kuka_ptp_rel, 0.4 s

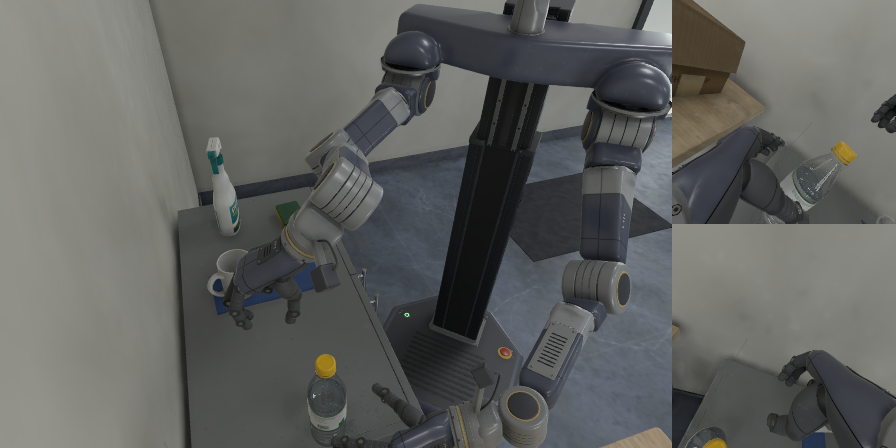R joints 2 87 -47 38 13 -106 74, 689 -185 288, 0 0 -100, 50 -87 0, 46, tips 15 16 125, 23 77 125, 6 77 125, -10 40 66, -21 39 60. L joints 7 54 -36 32 108 -48 -10, 691 -31 136, -13 -95 -29, -99 13 0, 95, tips 15 8 124, 21 -101 126, 4 -102 125, -13 -102 122, -28 -101 104. Torso joints 580. Camera 1010 103 811, -68 -37 -64, -47 88 -1

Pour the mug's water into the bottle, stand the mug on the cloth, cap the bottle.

R: PTP_REL {A1 -0.03, A2 0.02, A3 0.00, A4 -0.08, A5 0.00, A6 0.04, A7 -0.01}
R: GRIP(45.8)
L: PTP_REL {A1 4.36, A2 1.65, A3 -1.12, A4 4.46, A5 -2.90, A6 -2.73, A7 6.10}
L: GRIP(94.9)
